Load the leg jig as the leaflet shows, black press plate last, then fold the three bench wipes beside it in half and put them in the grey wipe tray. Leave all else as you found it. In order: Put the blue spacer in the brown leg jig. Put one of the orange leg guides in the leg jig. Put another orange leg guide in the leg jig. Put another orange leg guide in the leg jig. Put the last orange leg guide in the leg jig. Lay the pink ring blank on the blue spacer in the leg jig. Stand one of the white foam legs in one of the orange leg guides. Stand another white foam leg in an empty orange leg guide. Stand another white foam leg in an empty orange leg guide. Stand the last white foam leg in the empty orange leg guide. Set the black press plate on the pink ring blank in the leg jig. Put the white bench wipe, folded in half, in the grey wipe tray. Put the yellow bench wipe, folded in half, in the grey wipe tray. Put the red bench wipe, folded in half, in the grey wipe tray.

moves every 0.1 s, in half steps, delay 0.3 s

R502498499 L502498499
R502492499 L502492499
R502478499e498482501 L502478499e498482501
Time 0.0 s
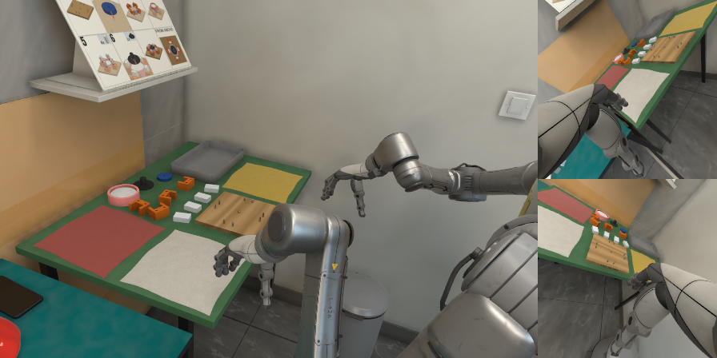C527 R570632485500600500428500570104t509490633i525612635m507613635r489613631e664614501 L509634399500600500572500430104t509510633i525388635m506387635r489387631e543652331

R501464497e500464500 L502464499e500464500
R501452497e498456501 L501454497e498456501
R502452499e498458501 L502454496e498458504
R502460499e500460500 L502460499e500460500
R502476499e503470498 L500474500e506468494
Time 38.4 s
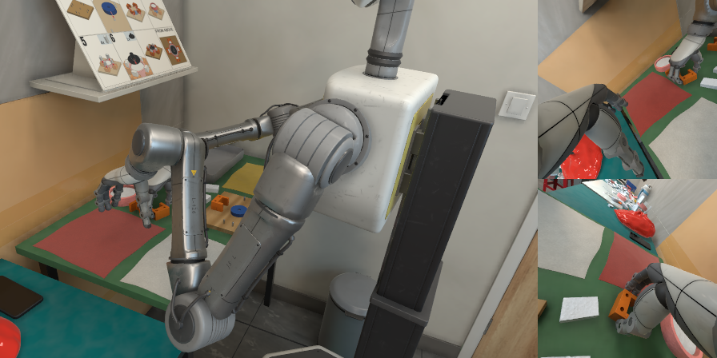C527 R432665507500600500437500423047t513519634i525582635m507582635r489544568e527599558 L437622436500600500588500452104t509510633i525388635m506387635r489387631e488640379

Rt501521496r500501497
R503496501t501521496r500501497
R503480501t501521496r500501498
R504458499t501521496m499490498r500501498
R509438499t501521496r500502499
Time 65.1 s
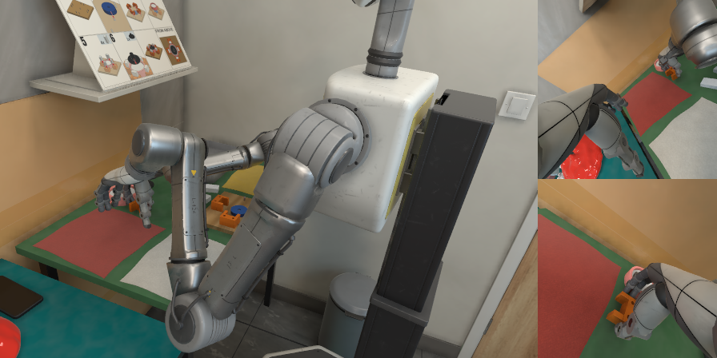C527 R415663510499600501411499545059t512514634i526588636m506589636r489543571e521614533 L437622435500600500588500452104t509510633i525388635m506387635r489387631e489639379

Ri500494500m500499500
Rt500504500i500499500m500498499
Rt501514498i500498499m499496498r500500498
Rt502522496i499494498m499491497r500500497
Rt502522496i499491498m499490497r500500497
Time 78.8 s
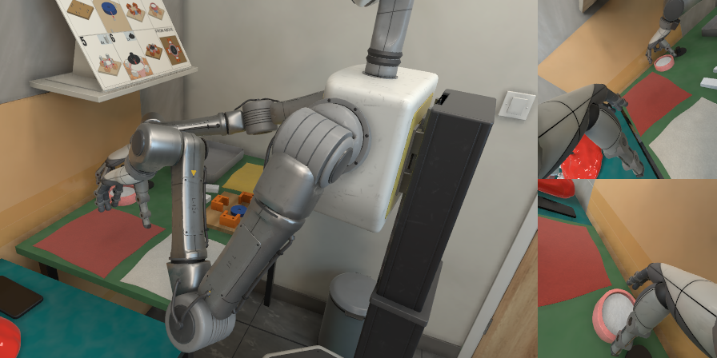C527 R396658526500600500404500473104t509490633i526612635m507613635r489544571e506591537 L437622435500600500588500452104t509510633i525388635m506387635r489387631e489639379

R506498501
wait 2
R504498499
R504504499
R504508499
R506508501
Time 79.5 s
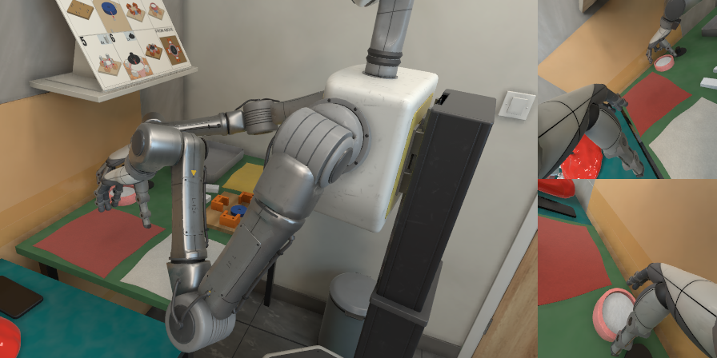C527 R396658527500600500404499473104t509490633i526612635m507613635r489544571e507591538 L437622435500600500588500452104t509510633i525388635m506387635r489387631e489639379

R504506499
R504506499
R506508498
R506508498
R504508499
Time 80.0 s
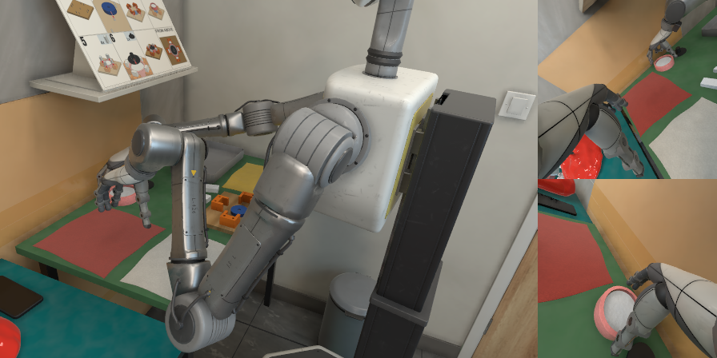C527 R396660527500600500404500473104t509490633i526612635m507613635r489544571e507592537 L437622435500600500588500452104t509510633i525388635m506387635r489387631e489639379

R504508499
R504504499
hold
hold
Rt501504501i500496501m500498500
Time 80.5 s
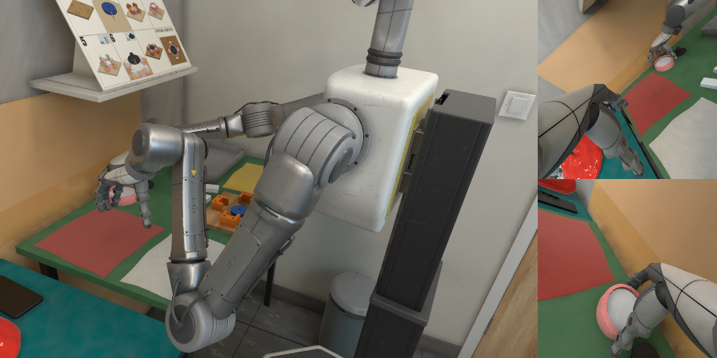C527 R396663527500600500404499473104t509490633i526612635m507613635r489544571e506593535 L437622435500600500588500452104t509510633i525388635m506387635r489387631e489639379

Rt501507501i500492501m500494500
hold
Rt501504500i500496500m500494500
Rt500499500i500502500m500494500
Rt500501500i500499500m500499500
Rt500511502i500495501m500496501r500500499
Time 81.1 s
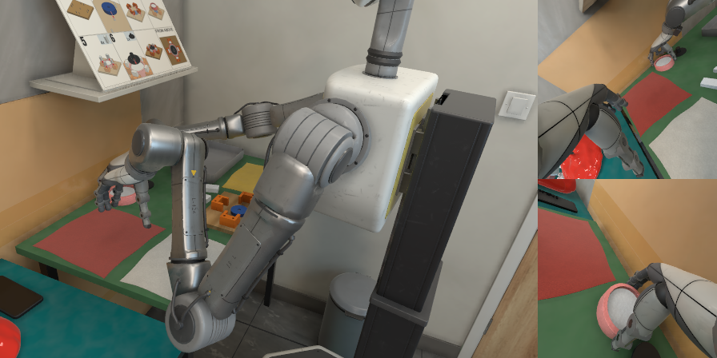C527 R396664527500600500404500473096t509495634i526606635m507607635r489544571e506593535 L437622435500600500588500452104t509510633i525388635m506387635r489387631e489639379

Rt501522502i499489501m500493500r500500497
R504498499t501527501i499488501m500488500
Rt500524501r500500497
Rt500523501i499487501m500487500r500500497
Rt500522501m500487500r500500497
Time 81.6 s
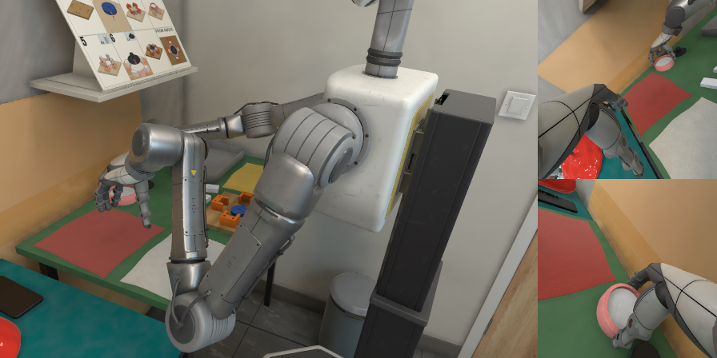C527 R396664527500600500404500473091t510498634i526604636m507605635r489544569e506593535 L437622435500600500588500452104t509510633i525388635m506387635r489387631e489639379

Rt499521501r500500497
Rt499521500r500501497
Rt499520500r500501497
R504494499t499521499i500488500m500489499r500501497
R504482499t499520499m500488499r500501498
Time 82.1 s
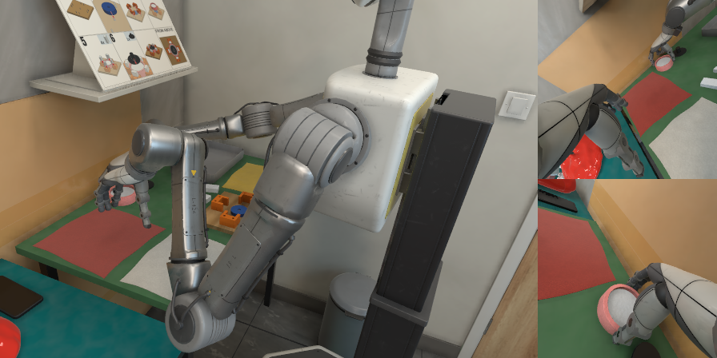C527 R396664527500600500404500473083t511502635i525601636m507602635r489544565e506593535 L437622435500600500588500452104t509510633i525388635m506387635r489387631e489639379

R507466500t499520499i499488500m500488499
R521456499t498521499r500502499e516490540
R536456496t499522498i499488500m499488499e529496555
R556470494t498522498i499488500m499488499
R571482492t498521498i499487500m500488499
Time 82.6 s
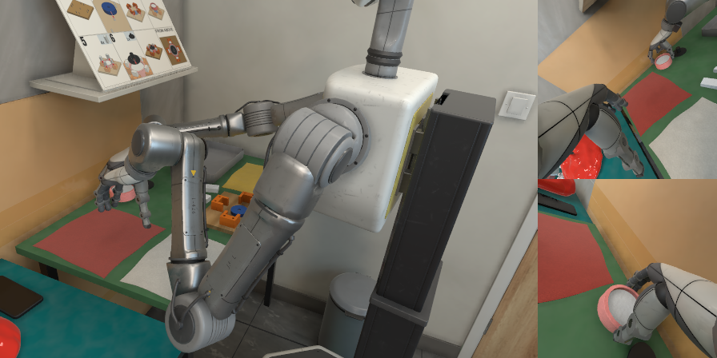C527 R397660527500600500404500473077t511505635i526598636m507599635r489545561e507592537 L437622435500600500588500452104t509510633i525388635m506387635r489387631e489639379

R577490490t498521498
R577492490t497520498
R577492490499498498500t497520498i500490500
R576492491499496498500t497519498
R577492493499494498500t497523497i499486499m500486498
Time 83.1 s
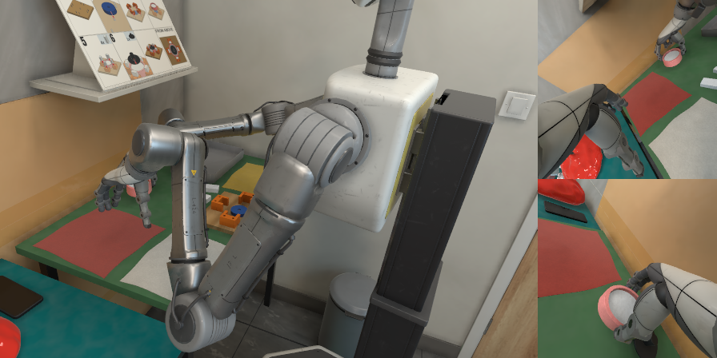C527 R413653525499600500404499473071t512508634i526595636m507596635r489547560e521596554 L437622436500600500588500452104t509510633i525388635m506387635r489387631e489640379

R577492493499492498500t497523497
R577492493499492498500t497523497i499486499m499486498
R577492493499492498500t497523497m499488499
R578492495501492497500t496523497
R575492494501492497500t496523497i499489500e550490532
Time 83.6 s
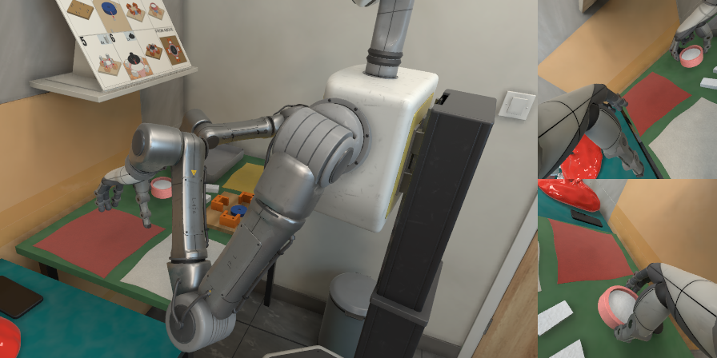C527 R433651522498600500405499469066t512510634i526592635m507593635r489547560e537601565 L437622436500600500588500452104t509510633i525388635m506387635r489387631e489639379

R575492494499492498500t496522497
R577492493499492498500t496522497
R577492493499490498500t495522497
R577492493499490498500t495522497
R577494493t495521497
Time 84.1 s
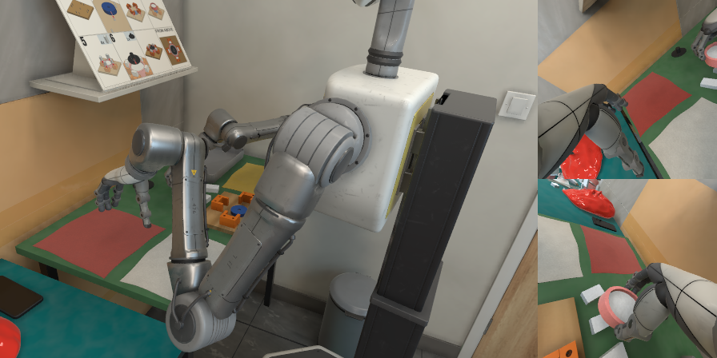C527 R454649521498600500407499463063t512511634i526590636m507591635r489547560e553600573 L437622436500600500588500452104t509510633i525388635m506387635r489387631e489639379

R577496493501496497500t494521497
R577498490t494521497
R576498489499498498500t494521497m500491498
R574498490t494524496i500487499m500487498
R572500489t494524496
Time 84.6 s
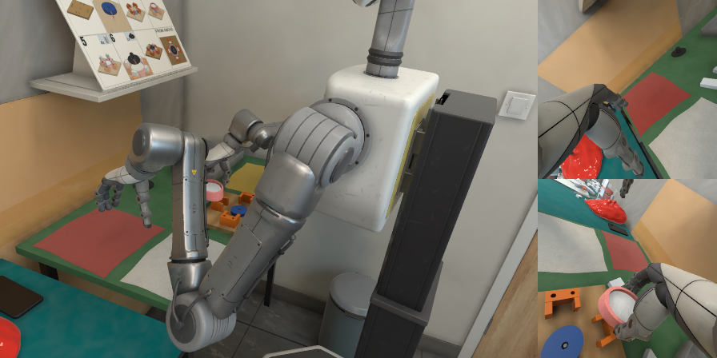C527 R474647519499600501410499457062t512512634i526590636m507590635r489547560e569599579 L437622436500600500588500452104t509510633i525388635m506387635r489387631e489639379

R564504489t494524496
R554508491t493525496
R533516495t493525496
R512520497t493525496
R503514498t493524496
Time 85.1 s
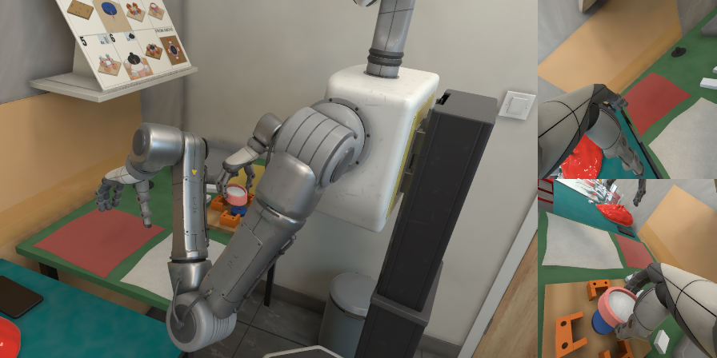C527 R493648516499600500410499457060t512512634i527588636m508589635r489547560e585600581 L437622436500600500588500452104t509510633i525388635m506387635r489387631e489639379

Rt493524496
Rt492524496
Rt492524496
Rt492524496
Rt492524496
Rt492524496
Rt491524496
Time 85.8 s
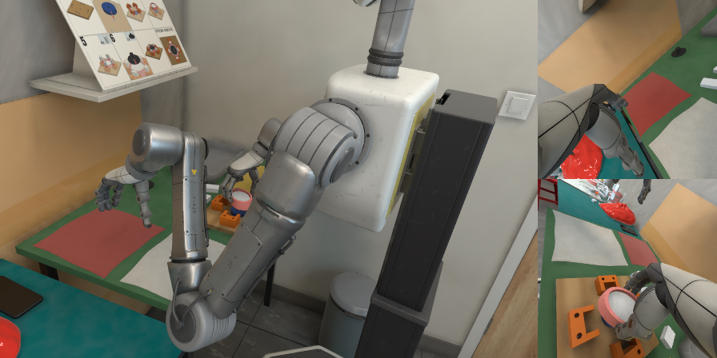C527 R496651516500600500410500457059t512513634i527587636m508588635r489547560e589601580 L437622436500600500588500452104t509510633i525388635m506387635r489387631e489639379

Rt491524496i499490499
Rt491524496
R499498498t491524495
R498500497t490524495
Rt490524495
Rt490524496
Rt490523496m500489498
Rt490523496
Rt494512498i499495499m500495499
R499502498t500501500i499500500m499500500
R499504498t500499500i500501500m499501500
hold
Rt500501500i500501500m500501500
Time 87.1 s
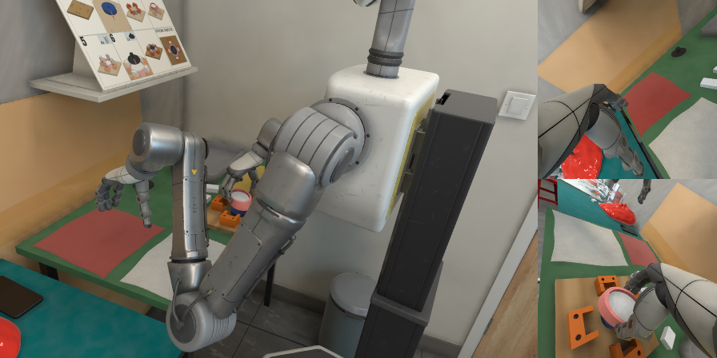C527 R495651516500600500410500457059t512513633i527587636m508588635r489547560e589601580 L437622436500600500588500452104t509510633i525388635m506387635r489387631e489639379

Rt500501500i500501500
Rt500497500i500505500m500504500
Rt499494500i500508500m500508500r500498505
Rt498491500i499510499m500511499
Rt499494501i499506500m499506500r500499506
Rt500498500i499502500m499501500r500499506
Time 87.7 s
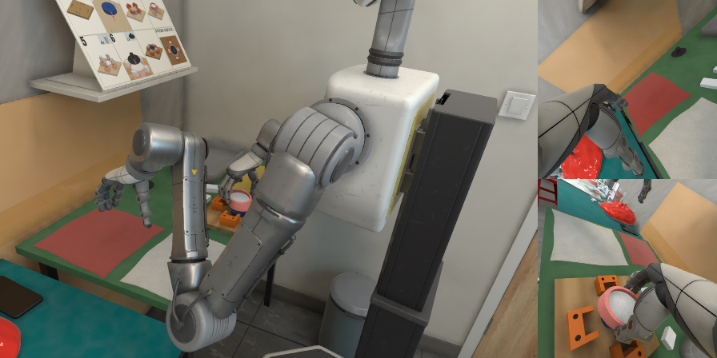C527 R495652516500600500410500457069t512508633i527593636m507594635r489547560e589602579 L437622436500600500588500452104t509510633i525388635m506387635r489387631e489639379

Rt500501500
R502498499i500499500r500499504
hold
hold
R499478503t501504500i500497500m500496500
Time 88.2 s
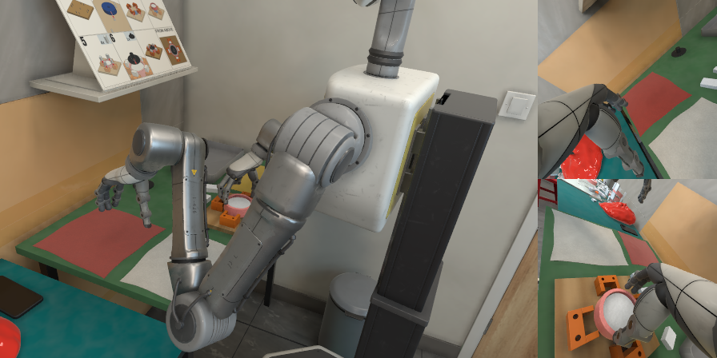C527 R495652516500600500410500457082t511502634i526600636m507600635r489544570e589602579 L437622436500600500588500452104t509510633i525388635m506387635r489387631e489639379

R492462510t501508500i500494500m500493500
R477462527500506500500t502510500i500491500m500490500
R459472546500512500500t502511500i500490500m500490500
R447486561500518500500t502511500i500489500m500489500
R442496569500520500500t502510500i500489500m500489500
R441500570500520500500t500501500i500499500m500499500
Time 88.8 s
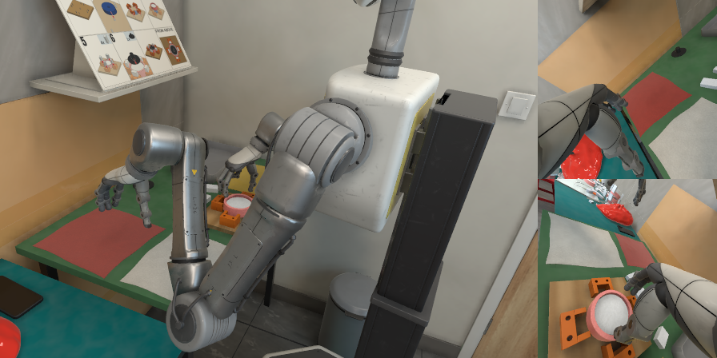C527 R493646519499600500409499458068t512509634i526594636m507593635r489544571e587598582 L437622436500600500588500452104t509510633i525388635m506387635r489387631e489639379

R439498571501520502500t500508499i499496499m500496499r500500498
R441498570501522502500t500499500i500497500m500498500r500499500
R442498572501522502500t500503500m500496500
R441500570501520502500t500505500i500497500m500497500r499500500
R439500571503520501500t500499500i500499500m500499500r500501500
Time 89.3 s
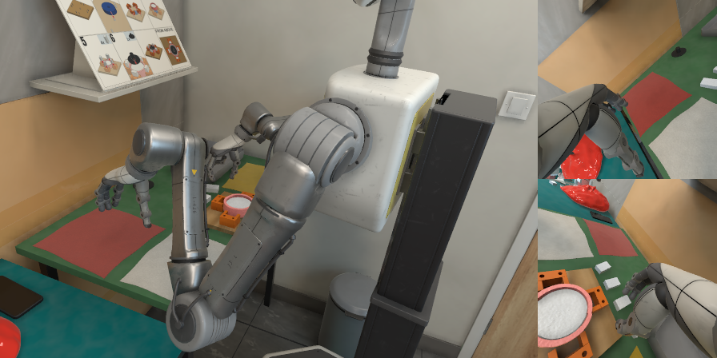C527 R477645537500600499403500475047t514520634i526583635m507583635r489544571e580594583 L437622436500600500588500452104t509510633i525388635m506387635r489387631e489639379

R439500571503520501500t500501500i500498500m500499500e455494496
R441500570501520502500t500498500i500501500m500501500r500500501
R441504570501518502500i500501500
R442508569501514502500i500501500
R448510560503510501500
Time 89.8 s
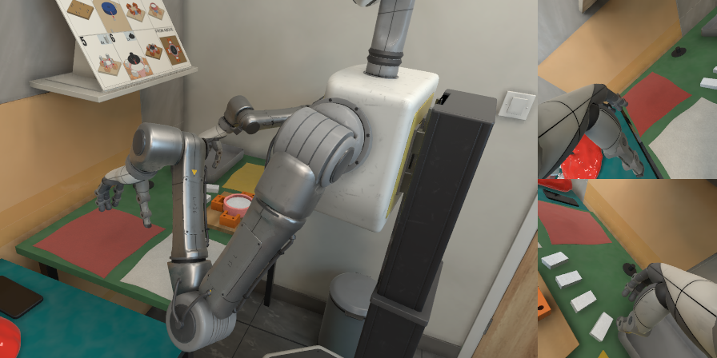C527 R460645557500600499400500494039t514523634i526578635m506578635r489544571e570593583 L437622436500600500588500452104t509510633i525388635m506387635r489387631e489639379

R458510549504508502500
R467510538
R479508526501504502500
R490502511
hold
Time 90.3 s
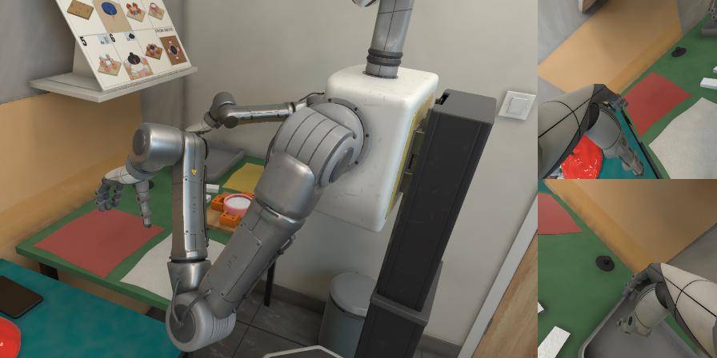C527 R445648575500600499400500506040t514523634i526579635m506579635r489543572e559592580 L437622436500600500588500452104t509510633i525388635m506387635r489387631e489639379

R502498499
hold
hold
hold
Lm500501500
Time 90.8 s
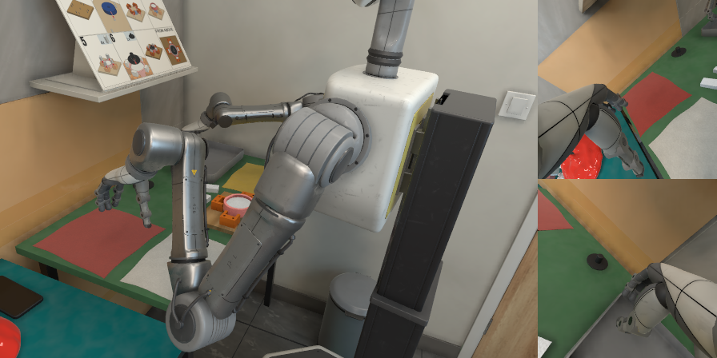C527 R442649578500600499400500508040t514523634i526579635m506579635r489543572e556592579 L437622436500600500588500452104t509510633i525388635m506387635r489387631e489639379

Li497500500m499516499r500509501
Li494500500m498543486r499540495
Li493500500m500558462r500566467
Li495500500m501545450r500555446
Li497500500m502521462r502526452
Lr501505475
Lm500501494r501500491
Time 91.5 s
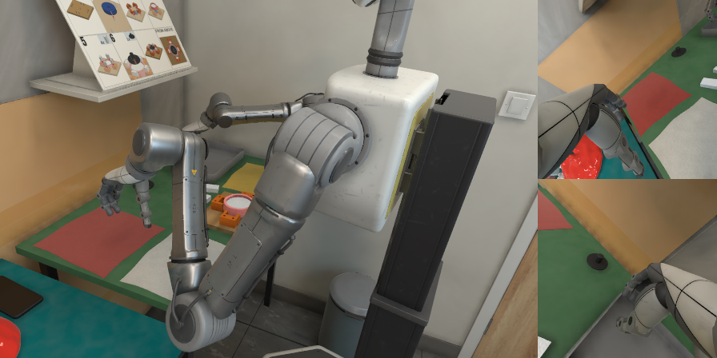C527 R442649578500600500400500508040t514523634i526579635m506579635r489543572e556592579 L437622436500600500588500452084t509510633i519388635m504432619r487431623e489639379

Lm500500498r500500495
L505500508499504503500t501495501i500503501r500499497
L510504527497508507500t502491501i500507501
L515508545494514509500t502489500i500509500
L522512562493520512500t502490500i500510500
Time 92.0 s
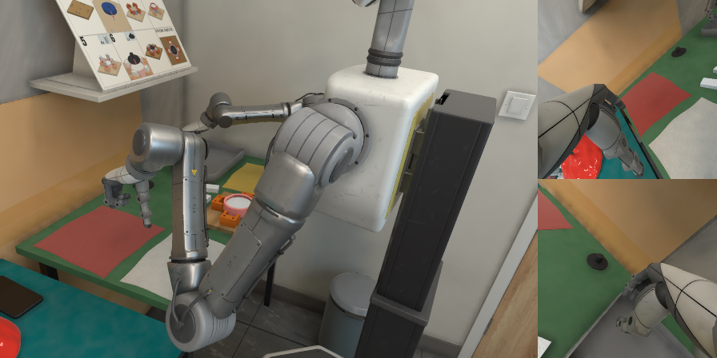C527 R442649579500600500400500508040t514523634i526579635m506579635r489543572e556592579 L437622436500600500588500452073t509510633i516389635m506453580r489457573e489639379

L525514575493522514500t502491500i500509500
L526518581491524515500t502490500i500510500
L529518584492528517500t502489500i500511500
L530518586492528517500t502489500i500510500
L529518584492528517500t502490500i500510500
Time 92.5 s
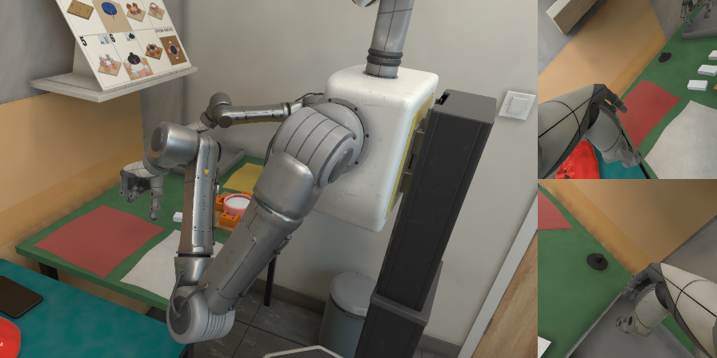C527 R442649579500600500400500508040t514523634i526579635m506579635r489543572e556592579 L441625449490599495580505440051t511495634i516403636m506453580r489456572e488639383

L529518584492526517500t500499500i500503500
L529518584492526517500t500489499i501513498m500500498r500500498
L529518584492528517500t500502500i500503500m501500500r500501500
L527518585492528517500t500499500i499502500m500500501r500500501
L527518585491528515500t499501500i499500500m500500501r500500501
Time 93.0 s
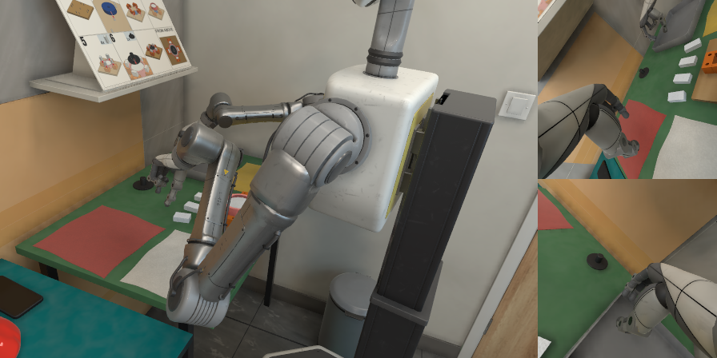C527 R442649579500600500400500508040t514523634i526579635m506579635r489543572e556592579 L447630473472595490561509421029t513481634i517417636m506453580r489456572e485638392

L528518582491528515500t501486498i501514497m500500498r500499498e480482542
L528518582494528516500t500499500i500499500m500499500r500500499e480482542
L528518582494528516500t500499500i500499500m500500501e483482547
L528518582491528515500t499505501i499492501r500500501
L528516582491528515500r500500501
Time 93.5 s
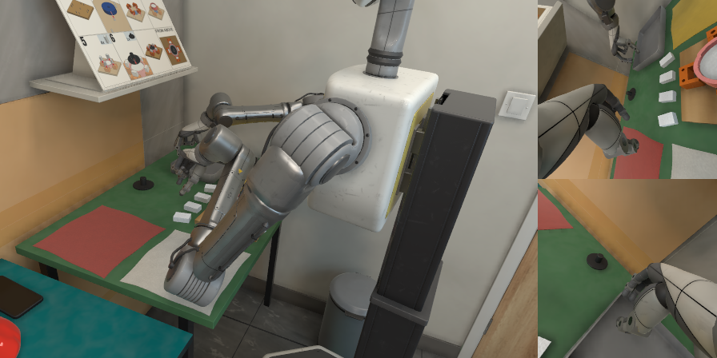C527 R442649579500600500400500508040t514523634i526579635m506579635r489543572e556592579 L454635497454588490537508408021t514476634i517426635m507453580r489456571e480635404

L528518582492528517500
L528520582494526516500
L528522582495522510500
L528524582497516507500
L528528582499510506500e515480564
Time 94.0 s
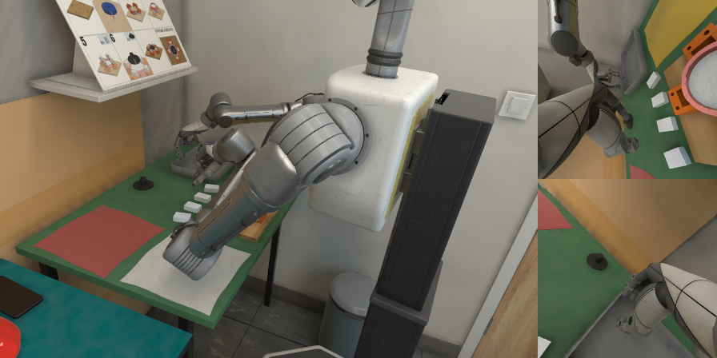C527 R442649579500600500400500508040t514523634i526579635m506579635r489543572e556592579 L461640520439579495512503401023t514477634i516422635m507453581r489456571e477630418

L528530580e518476565
L530534578502502499500e506462568
L525538567e490452561
L517544548e486454548
L509542525e485464529
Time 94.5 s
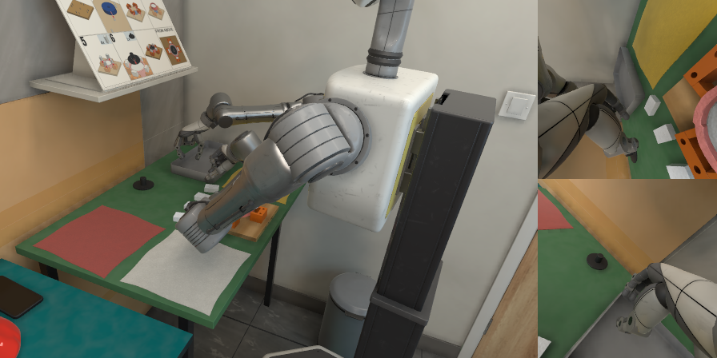C527 R442649579500600500400500508040t514523634i526579635m506579635r489543572e556592579 L468647543432574500499499400024t514477634i516421635m507453581r489457571e481624436

L503536508e484476515
L500524500e486484507
L501510497
L501500497
hold
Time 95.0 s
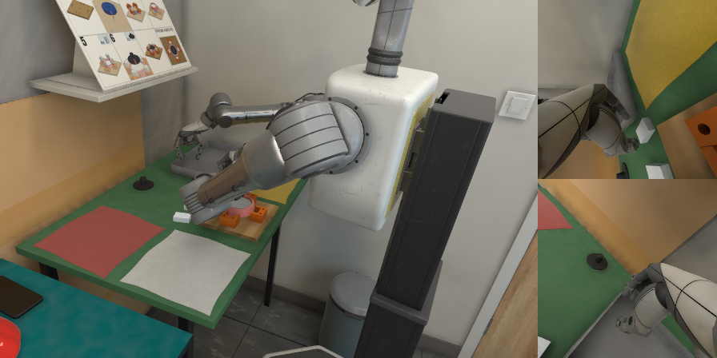C527 R442649579500600499400500508040t514523634i526579635m506579635r489543572e556592579 L472659555432574500499500400024t514477634i516421635m507453581r489457571e478614447

hold
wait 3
L501496494
hold
hold
hold
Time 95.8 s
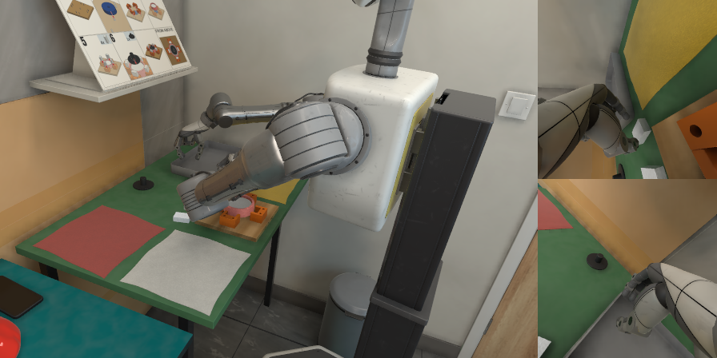C527 R442649579500600499400500508040t514523634i526579635m506579635r489543572e556592579 L472660555433574501499500400024t514477634i516421635m507453581r489457571e477614447

L501500497
L501504497e496490505
L501506497e491486508
L499508498e491486508
L499508498e493488507
L501508497e494488506
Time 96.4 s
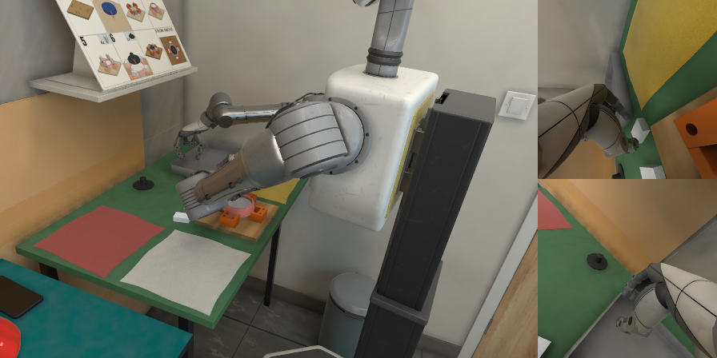C527 R442649579500600499400500508040t514523634i526579635m506579635r489543572e556592579 L472661555433574501499500400024t514477634i516421635m507453581r489457571e477613447

L501508497e495488508
L501508497e495488508
L501508497e495488508
L501510497e495490508
L501508497e497490509
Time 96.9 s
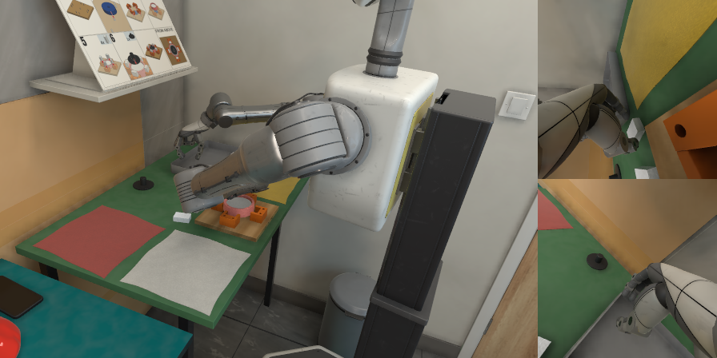C527 R442649579500600499400500508040t514523634i526579635m506579635r489543572e556592579 L472664555433574501499500400024t514477634i516421635m507453581r489457571e475610448

L501508497e497488509
L501504497e498490508
hold
L502498499
hold
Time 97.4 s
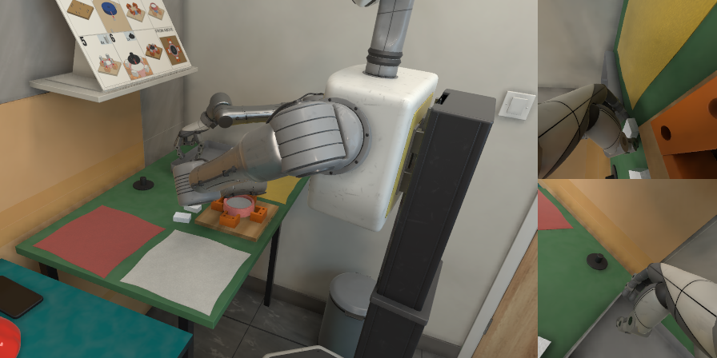C527 R442649579500600499400500508040t514523634i526579635m506579635r489543572e556592579 L472667555433574501499500400024t514477634i516421635m507453581r489457571e473607450

hold
Lt501496500i500502500
Lt501495500i500504500
Lt501495500
Lt501496500i500504500
Lt501496500i500504500
hold
